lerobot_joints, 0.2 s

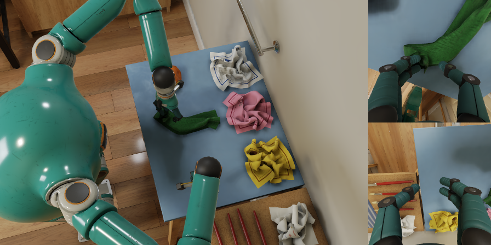R joints 113 84 -84 123 99 -80 -27, 429 -237 880, -1 0 -100, -1 100 0, 40, tips 0 -29 145, 12 28 147, -12 28 147. L joints 133 56 -115 125 -90 50 33, 411 83 814, 7 -11 -99, 51 -85 13, 36, tips 0 27 145, 12 -26 147, -12 -26 147. Torso joints 390. Base. Camera 229 -532 2180, 15 38 -91, 96 -26 5
{"right_j1.pos": 112.7, "right_j2.pos": 83.9, "right_j3.pos": -83.8, "right_j4.pos": 123.3, "right_j5.pos": 99.2, "right_j6.pos": -80.1, "right_j7.pos": -26.8, "right_grip.pos": 32, "right_thumb_x.pos": 0.0, "right_thumb_y.pos": -29.2, "right_thumb_z.pos": 145.2, "right_index_x.pos": 11.5, "right_index_y.pos": 28.2, "right_index_z.pos": 146.7, "right_middle_x.pos": -11.5, "right_middle_y.pos": 27.9, "right_middle_z.pos": 147.0, "left_j1.pos": 133.1, "left_j2.pos": 56.4, "left_j3.pos": -114.6, "left_j4.pos": 125.0, "left_j5.pos": -90.1, "left_j6.pos": 49.8, "left_j7.pos": 33.5, "left_grip.pos": 29, "left_thumb_x.pos": 0.0, "left_thumb_y.pos": 27.3, "left_thumb_z.pos": 145.5, "left_index_x.pos": 11.5, "left_index_y.pos": -26.1, "left_index_z.pos": 146.5, "left_middle_x.pos": -11.5, "left_middle_y.pos": -26.1, "left_middle_z.pos": 146.7, "t1.pos": 390.4, "forward.pos": 0.0, "left.pos": 0.0, "turn_left.pos": 0.0}

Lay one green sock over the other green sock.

{"right_j1.pos": 112.7, "right_j2.pos": 83.9, "right_j3.pos": -83.8, "right_j4.pos": 123.3, "right_j5.pos": 99.2, "right_j6.pos": -80.1, "right_j7.pos": -26.8, "right_grip.pos": 32, "right_thumb_x.pos": 0.0, "right_thumb_y.pos": -29.9, "right_thumb_z.pos": 144.9, "right_index_x.pos": 11.5, "right_index_y.pos": 28.8, "right_index_z.pos": 146.5, "right_middle_x.pos": -11.5, "right_middle_y.pos": 28.1, "right_middle_z.pos": 146.9, "left_j1.pos": 133.4, "left_j2.pos": 60.9, "left_j3.pos": -115.1, "left_j4.pos": 129.1, "left_j5.pos": -93.7, "left_j6.pos": 48.2, "left_j7.pos": 34.8, "left_grip.pos": 29, "left_thumb_x.pos": 0.0, "left_thumb_y.pos": 28.0, "left_thumb_z.pos": 145.1, "left_index_x.pos": 11.5, "left_index_y.pos": -26.4, "left_index_z.pos": 146.4, "left_middle_x.pos": -11.5, "left_middle_y.pos": -26.8, "left_middle_z.pos": 146.6, "t1.pos": 390.5, "forward.pos": 0.0, "left.pos": 0.0, "turn_left.pos": 0.0}
